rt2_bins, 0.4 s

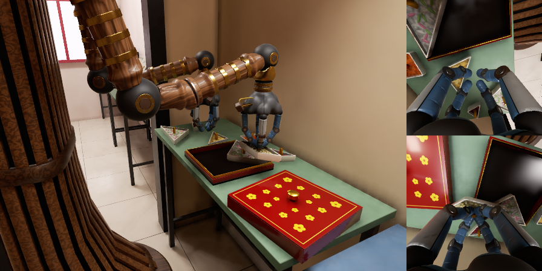R 603 -129 126, 1 -1 -100, 40 92 0, 6, tips 0 -14 178, 12 0 178, 0 12 178, -13 0 179. L 501 175 94, 0 0 -100, -80 -61 0, 23, tips 0 21 179, 21 0 179, 0 -21 179, -21 0 178. Camera 164 -877 476, 28 89 -36, 95 -30 0

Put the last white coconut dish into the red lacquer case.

0 57 187 128 128 127 131 255 128 128 128 128 128 128 128 128 128 128 128 128 79 205 128 127 127 126 226 128 128 128 128 128 128 128 128 128 128 128 128
